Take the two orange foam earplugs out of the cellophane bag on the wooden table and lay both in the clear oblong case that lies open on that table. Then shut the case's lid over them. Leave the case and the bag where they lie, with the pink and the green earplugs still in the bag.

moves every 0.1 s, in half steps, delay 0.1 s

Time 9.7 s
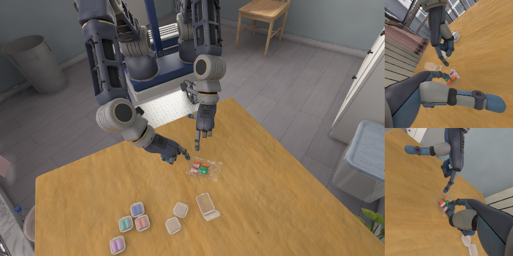C548 R470631336496600501599504483000t528565579i525593601m504534554r491532550e432538402 L496632358500600503516497599073t568523579i524407602m504467554r491468550e499531442

hold
hold
R498516504 L495506494
R500534506 L489516488
R500540506 L486518488
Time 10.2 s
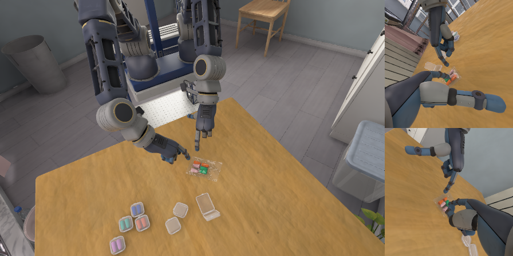C548 R470633336496600501599504483000t528565579i525593601m504534554r491532550e432538402 L495632357500600503516497599073t568523579i524407602m504467554r491468550e499531442

R500534506 L486518488
R498528504 L486518488
R499522501 L488516490
R500518500 L493510493
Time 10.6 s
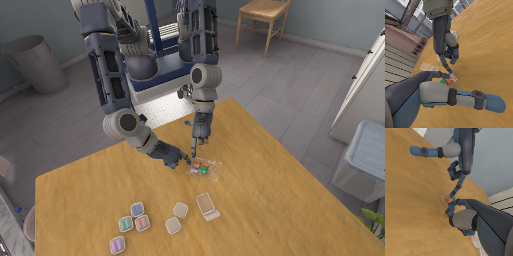C548 R470641337496600501599504483000t528565579i525593601m504534554r491532550e431542399 L492637354500600503516497599073t568523579i524407602m504467554r491468550e498534438

R501516501
R500508503
L500498503
hold
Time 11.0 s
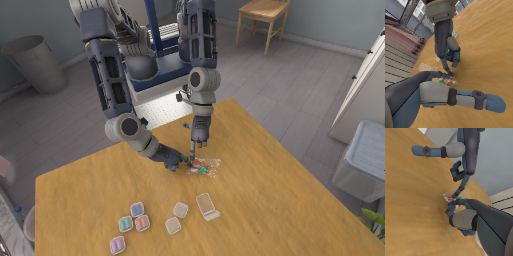C548 R470644337497600501599503483000t528565579i525594601m504534554r491532550e431543398 L492638353500600503516497599073t568523579i524407602m504467554r491468550e498536436

Ri499498501
hold
hold
Ri500497502 L501508501
L503520503
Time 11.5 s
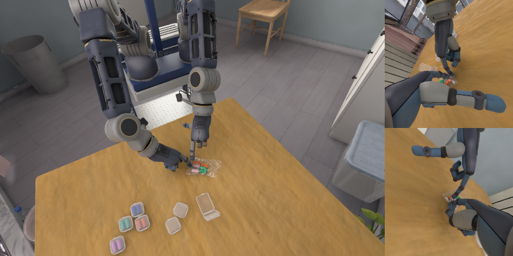C548 R470644337497600501599503483000t528565579i524594601m504534554r491532550e431544398 L492638353500600503516497599073t568523579i524407602m504467554r491468550e498536436

L503522503
Ri499497501 L500516503
L504510502
L507508505
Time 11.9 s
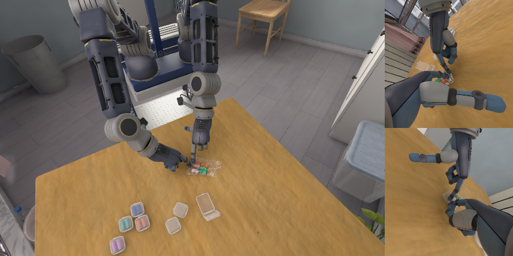C548 R470644337498600501599503483000t528565579i525593602m504534554r491532550e430543398 L492642353500600503516497599073t568523579i524407602m504467554r491468550e500538435

hold
hold
hold
hold
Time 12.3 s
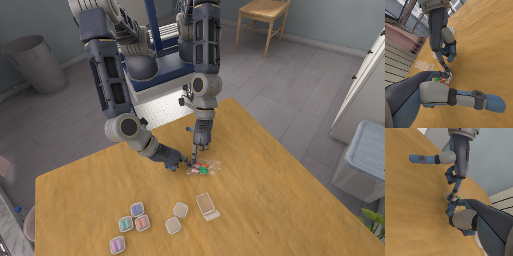C548 R470644337498600501599503483000t528565579i524593602m504534554r491532550e430544398 L493643353500600503516497599074t568523579i525406601m504467554r491468550e502538435

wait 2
Ri500497501
hold
Ri500496501
hold
Ri499496501
hold
R499498501
R499484501
R499476501 L501498501
R497488500i500501500 L499488501
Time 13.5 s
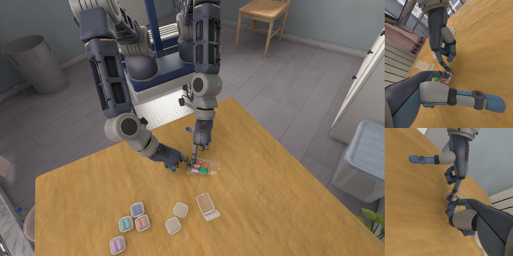C548 R470643337497600501599503483000t528565579i524590602m504534554r491532550e431543398 L493644353500600503516497599074t568523579i525406601m504467554r491468550e502538435

R496508498i501503500 L496478498
R496516498 L492476497
R499514501i500501500 L492482497
R500508503e506506497 L496490498
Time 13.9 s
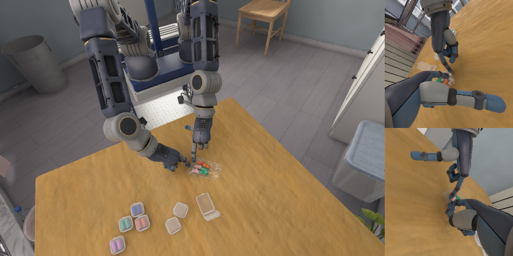C548 R469643336496600501599504483000t528565579i524592602m504534554r491532550e431543398 L492640353500600503516497599074t568523579i524407602m504467554r491468550e499537436

Re507504499
Ri500499500 L500498503
hold
hold
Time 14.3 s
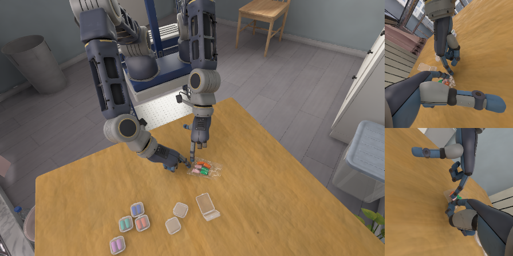C548 R469644336497600501599503483000t528565579i524594602m504534554r491532550e431544397 L492639352500600503516497599074t568523579i524407602m504467554r491468550e498536436

Ri500498500
R501494504 L507496502
R503478506 L517496503
R507474510 L518494505
R512486516 L508496503
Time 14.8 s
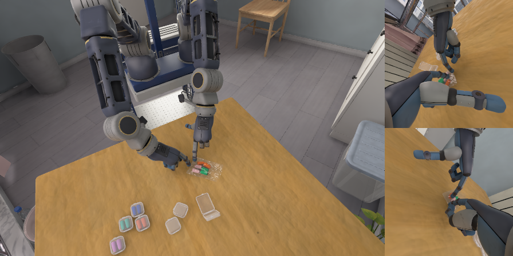C548 R470641337497600501599503484000t528565579i524592601m504534554r491532550e431543398 L494639353500600503516497599074t568523579i524407602m504467554r491468550e499536436

R512502516
R507510510
R501514504
R500514500
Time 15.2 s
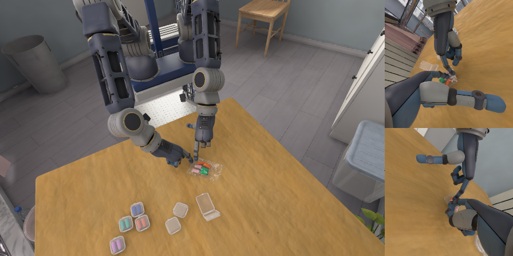C548 R472642339496600501599504483000t528565579i524592601m504534554r491532550e432541400 L495639353500600503516497599074t568523579i524407602m504467554r491468550e500536437

R500510500
Ri500499501
hold
Ri499499501
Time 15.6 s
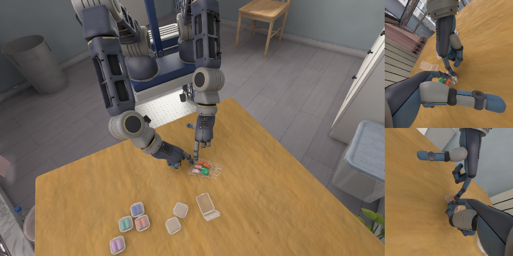C548 R472644339497600501599503483000t528565579i525592602m504534554r491532550e432542399 L495639353500600503516497599074t568523579i524407602m504467554r491468550e500536436

Ri499500501
L499504501
L499512501
L500518500
Ri499497501 L501516501
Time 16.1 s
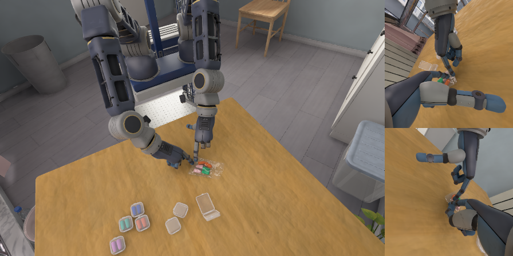C548 R472644339497600501599503483000t528565579i524594602m504534554r491532550e432542399 L494640353500600503516497599074t568523579i524407602m504467554r491468550e500537436

L501510501
L504508502
Ri500498500 L510506502
L514502501
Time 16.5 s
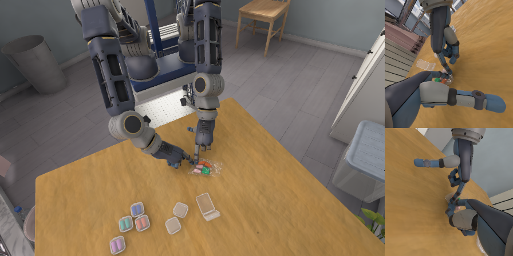C548 R472644339497600501599503483000t528565579i524593602m504534554r491532550e432543399 L495643353500600503516497599074t568523579i525407602m504467554r491468550e502539434

R497504503 L513500502
L507500502
hold
Ri500496501
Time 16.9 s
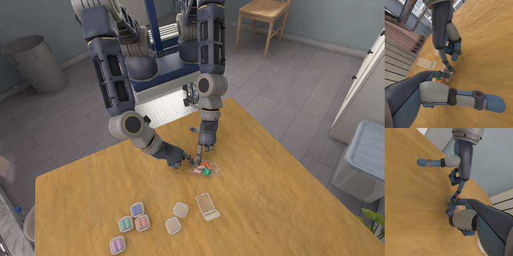C548 R472644339497600501599503483000t528565579i524595601m504534554r491532550e432543399 L497644353500600503517497599074t568523579i526406601m504467554r491468550e504539435

hold
hold
hold
Ri500497502
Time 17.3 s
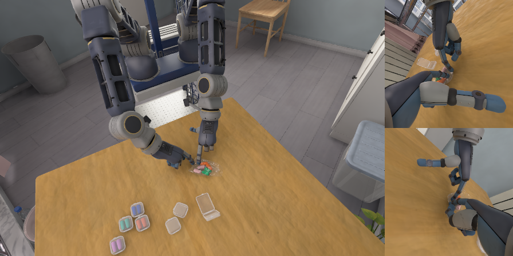C548 R472644339497600501599503483000t528565579i524595601m504534554r491532550e432543399 L497644352500600503517497599074t568523579i526406601m504467554r491468550e505539435

hold
R500498503i499495502
R503494503i499493503
R504484504
R506474503
R507482505i500501499
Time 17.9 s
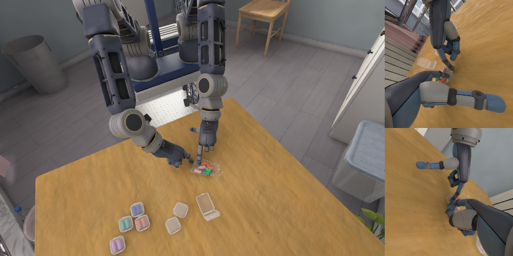C548 R473642339497600501599504483000t528565579i524589604m504534554r491532550e432542399 L497644352500600503516497599074t568523579i525406601m504467554r491468550e505539435

R507500505i501504498
R506510503
R503512503
R501512501i500501500
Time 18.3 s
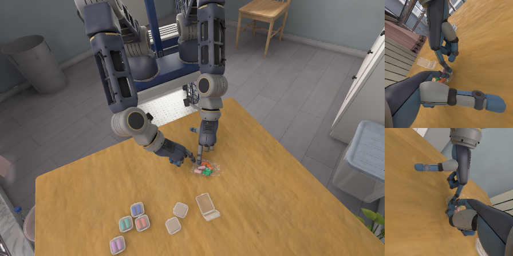C548 R474642340496600501599504483000t528565579i524592602m504534554r491532550e433541400 L497644352500600503516497599074t568523579i525406601m504467554r491468550e505539435

R499512501
R499506501
hold
hold
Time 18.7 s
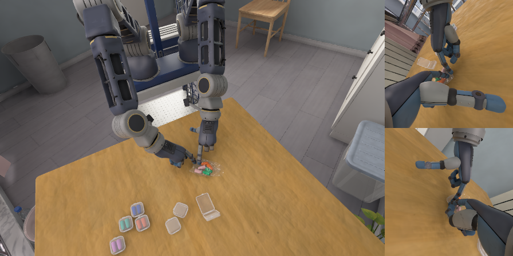C548 R474644340497600501599503483000t528565579i525593602m504534554r491532550e433542399 L497644352500600503516497599074t568523579i525406601m504467554r491468550e504539434

Ri499498501 L506500500
L510500499
L511500498
L513500496
L514500498
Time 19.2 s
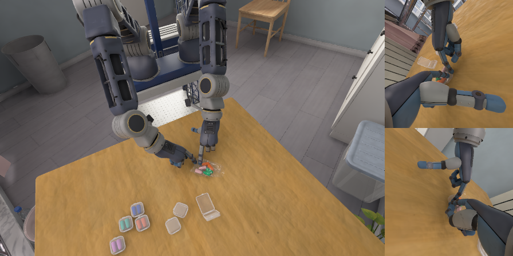C548 R474644340497600501599503483000t528565579i524594601m504534554r491532550e433542399 L498644352500600503517497599074t568523579i526406601m504467554r491468550e505540434

L513500499
Ri499496501 L507500499
hold
Ri500495502
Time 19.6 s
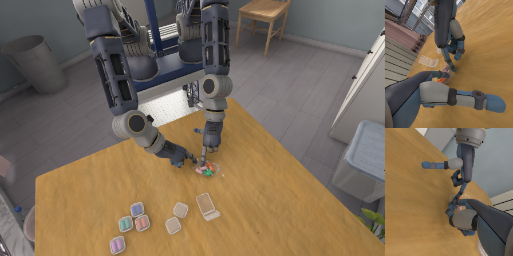C548 R474644340497600501599503483000t528565579i524595601m504534554r491532550e433542399 L500644351500600503517497599074t568523579i526406601m504467554r491468550e506540434

Ri500494502
L501500501
Ri500494502
Ri500493502
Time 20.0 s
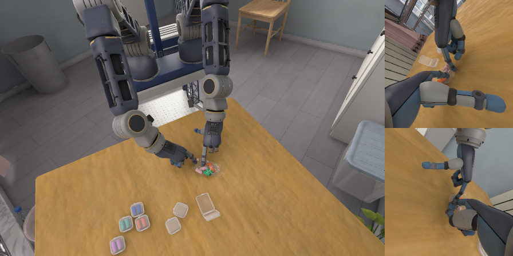C548 R474644340497600501599503483000t528565579i524594601m504534554r491532550e433542399 L501644351500600503517497599074t568523579i526406601m504467554r491468550e506540434

hold
R499502501i499493503
R501498501i499493503
R504490502
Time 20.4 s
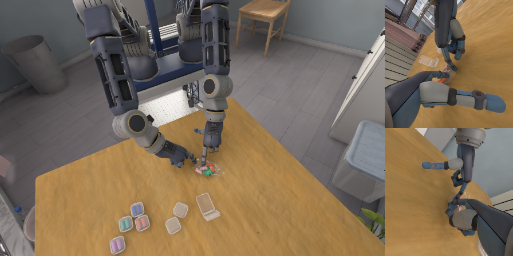C548 R474644339497600501599503483000t528565579i525593601m504534554r491532550e433542399 L501644351500600503517497599074t568523579i526406601m504467554r491468550e506540434

R506478500
R508474500i500501500
R511486498i500505498 L500500503
R513504496
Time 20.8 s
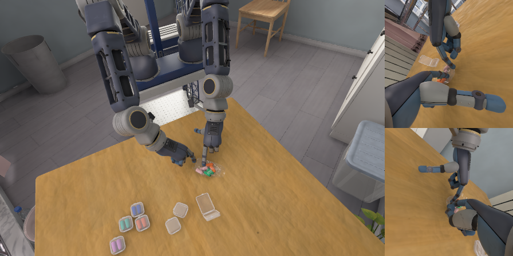C548 R475641339497600501599504483000t528565579i524586604m504534554r491532550e434541400 L501644351500600503516497599074t568523579i525406601m504467554r491468550e506540434

R509514497i500503499
R503514500
R500514503
R500512503
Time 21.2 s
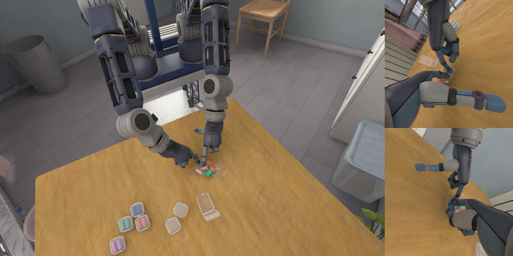C548 R478643338496600501599504483000t528565579i524592602m504534554r491532550e435543399 L501644351500600503516497599074t568523579i525406601m504467554r491468550e506540434

hold
R499506501
hold
Ri500499500
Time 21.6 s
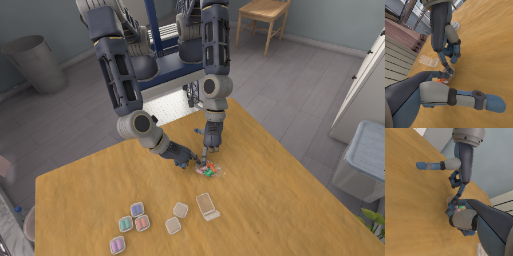C548 R478644338497600501599503483000t528565579i524593602m504534554r491532550e434543398 L501644351500600503516497599074t568523579i525406601m504467554r491468550e506540434

hold
L506498500
L511498498
L513498496
Ri500498501 L513498496
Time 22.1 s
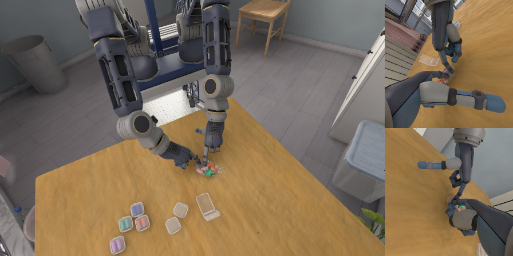C548 R478644338498600501599502483000t528565579i524594601m504534554r491532550e434543398 L502644351500600503516497599074t568523579i525406602m504467554r491468550e507541434

Ri500497501 L516498496
Ri500496502 L514500498
L509498497
Ri500495502
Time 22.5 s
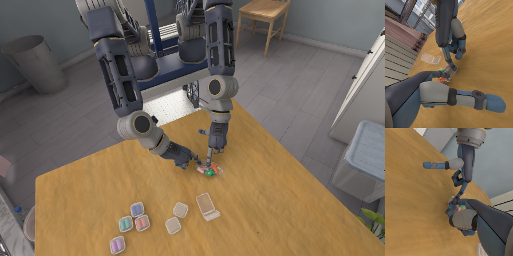C548 R478644338498600501599503483000t528565579i524595601m504534554r491532550e434543398 L505643350500600503517497599074t568523579i526407602m504467554r491468550e508541434

hold
Ri499494502 L500500503
hold
hold
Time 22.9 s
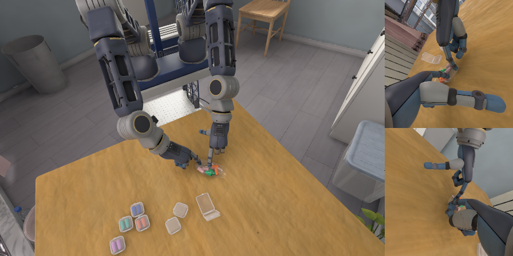C548 R478644338498600501599502483000t528565579i524594601m504534554r491532550e434543398 L505643349500600503516497599074t568523579i525407602m504467554r491468550e508542433

R500500503i500494502
R504494504
R503482503i500494502
R503474500
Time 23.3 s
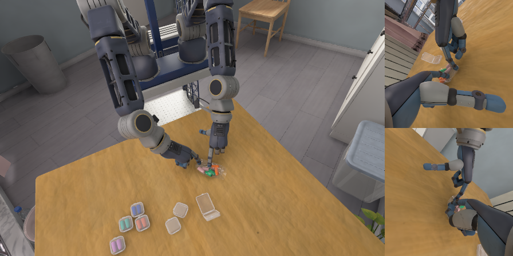C548 R479643339497600501599503483000t528565579i524590603m504534554r491532550e435543398 L505644349500600503516497599074t568523579i525407602m504467554r491468550e508542434

R514476498i500502500
R523488495i500504499
R517502495
R509512497i500502499
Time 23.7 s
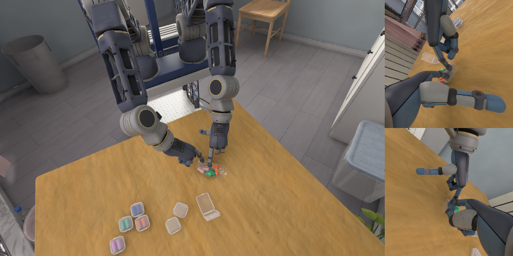C548 R482640338496600501599504483000t528565579i524591603m504534554r491532550e437542400 L505644349500600503516497599074t568523579i525407602m504467554r491468550e508542434

R503514500
R501514501e506508495
R500512503e506506495
R500512503e502506493 Le489500497
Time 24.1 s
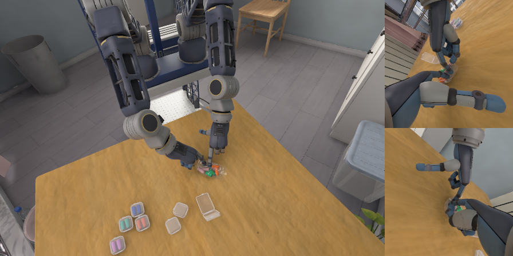C548 R482643337496600501599504483000t528565579i524592602m504534554r491532550e438544398 L505643349500600503516497599074t568523579i525407602m504467554r491468550e508542434

Re499506496
hold
hold
hold
R496504504i499499501 L501498501
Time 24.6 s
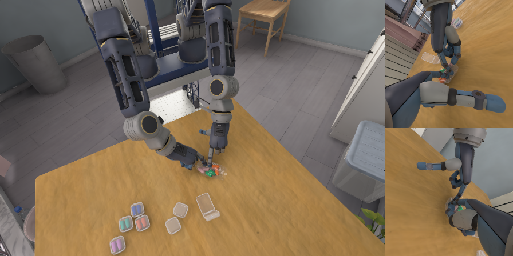C548 R482644337497600501599503483000t528565579i525593601m504534554r491532550e438544398 L505644349500600503516497599074t568523579i525406602m504467554r491468550e507541433

R493504507 L503498500
R490504507i499497501
R490504507 L501500499
R490502507i501494502 L504500499
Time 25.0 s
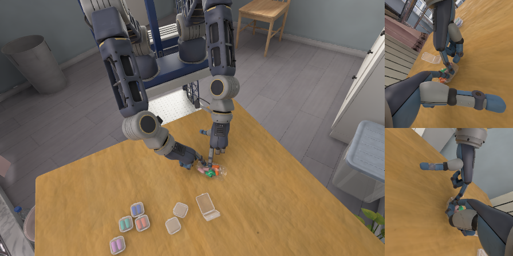C548 R481644338497600501599503483000t528565579i523596600m504534554r491532550e437544398 L506643349500600503516497599074t568523579i525407602m504467554r491468550e507542433

R488502508i501493503
R487502507i501492503 L503500500
R487502507i501491503 L503500500
R491502505
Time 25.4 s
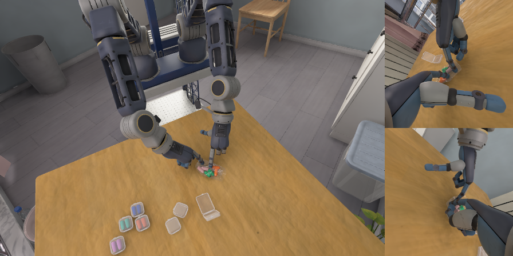C548 R479644339497600501599503483000t528565579i524596601m504534554r491532550e436543398 L506643349500600503516497599074t568523579i525407602m504467554r491468550e507542433

Ri500491503
Ri500491503
Ri500491503
Ri500490503
hold
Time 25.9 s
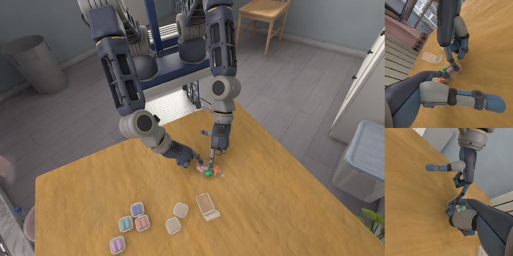C548 R479644339497600501599503483000t528565579i524594601m504534554r491532550e435543398 L506643349500600503517497599074t568523579i526407602m504467554r491468550e508542433

Ri500490503
hold
Ri500491504
L501500501
Ri500491503 L507500496
L513498493
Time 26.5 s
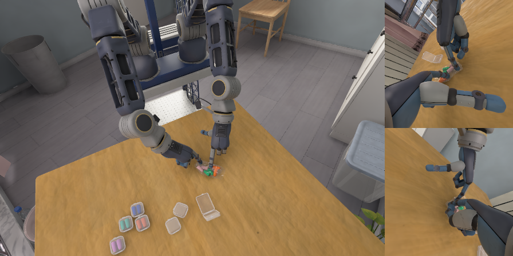C548 R479643339498600501599502483000t528565579i525592602m504534554r491532550e435543399 L507644349500600503516497599074t568523579i526407602m504467554r491468550e508542433

L514500492
L514500492
Ri499492502 L516498491
L514500492
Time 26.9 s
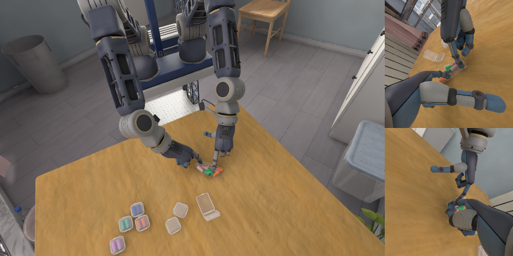C548 R479644339498600501599502483000t528565579i525592602m504534554r491532550e435543398 L510643346500600503517497599073t568523579i526408602m504467554r491468550e508543432

L507500496
hold
L501500501
hold
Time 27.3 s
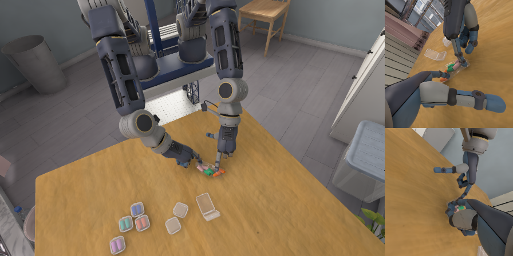C548 R479644339498600501599502483000t528565579i524592602m504534554r491532550e435543398 L511644345500600503517497599074t568523579i526407602m504467554r491468550e509544431

hold
L507498499
L514498495
L517500492
L517500492
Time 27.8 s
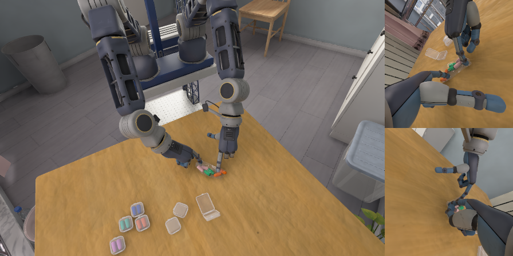C548 R479644339498600501599502483000t528565579i524592602m504534554r491532550e435543398 L512643345500600503517497599074t568523579i526407602m504467554r491468550e509545431

Ri499493503 L520500492
L521498494
L519492494
L514482495
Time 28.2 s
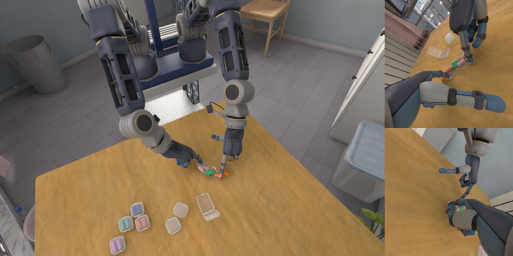C548 R479644339498600501599502483000t528565579i524593602m504534554r491532550e435543399 L515643343500600503517497598073t568523579i528408602m504467554r491468550e511547430

Ri500491502 L500474497
L482472501
L460480504
L449488504
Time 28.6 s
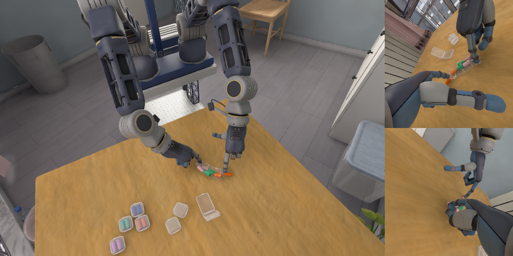C548 R479643339498600501599502483000t528565579i524591602m504534554r491532550e435543399 L516639342500600503516497599073t568523579i524407602m504467554r491468550e508545431

L465494503
Ri500495502
hold
Ri500496501
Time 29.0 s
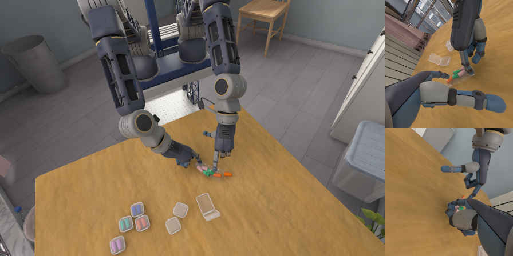C548 R479643339498600501599502483000t528565579i524590602m504534554r491532550e435543399 L509638342500600503516497599073t568523579i524407602m504467554r491468550e504543431

Ri500496501 L499500501
L490506501
Ri500496501 L482512501
Ri500497501 L484516501
R497502503 L493518501
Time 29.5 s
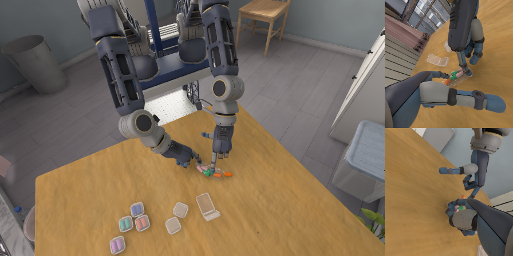C548 R479644339498600501599502483000t528565579i524591602m504534554r491532550e435543399 L507639342500600503516497599073t568523579i524407602m504467554r491468550e503543430

R497488503 L499518501
R500474500 L500514503
R505466493i500501500 L500508503
R508468482i500503499
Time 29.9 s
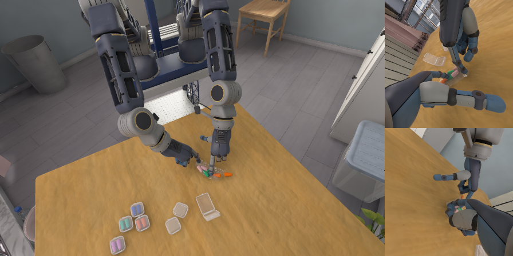C548 R479642339497600501599503483000t528565579i524589603m504534554r491532550e436542400 L506643342500600503516497599074t568523579i524407602m504467554r491468550e504545429

R512478469i500503499
R516490464i500502499
R513502467
R508510473
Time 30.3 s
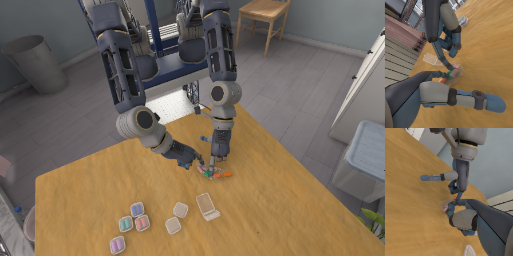C548 R481637333496600501599504483000t528565579i524591602m504534554r491532550e438544398 L506643342500600502516498599075t568523579i525405601m504467554r491468550e505545429

R505518487
R500520497
R499518501
R500514503
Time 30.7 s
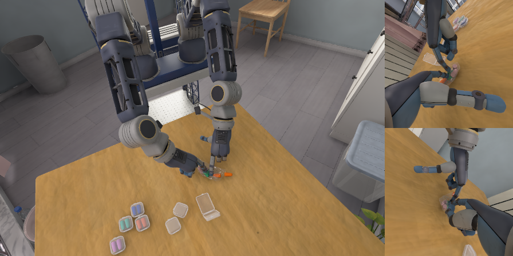C548 R482640329496600501599504483000t528565579i524592602m504534554r491532550e439548395 L506643342500600502516498599075t568523579i525405601m504467554r491468550e505545429

R500512503
R499512501
R499510501i500500501
hold
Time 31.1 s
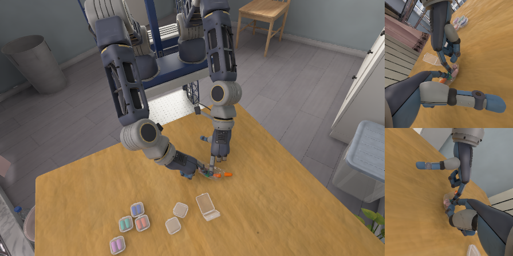C548 R482643329497600501599503483000t528565579i524593601m504534554r491532550e439549394 L506643342500600502516498599075t568523579i525405601m504467554r491468550e505545429

R500504503i499498501
Ri499497501
Ri499497501 L500502503
Ri499497501 L506502500
L513502499
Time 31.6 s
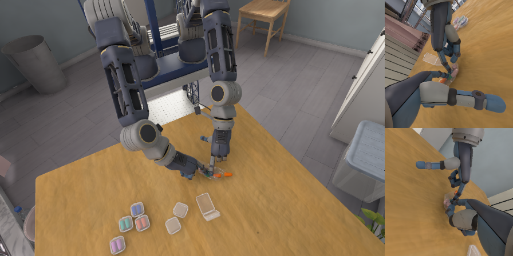C548 R483643329498600501599502483000t528565579i524594602m504534554r491532550e439550394 L506643342500600502516498599075t568523579i524405601m504467554r491468550e505545429

Ri499497501 L517502498
L518502499
Ri500496502 L518502499
L517500501
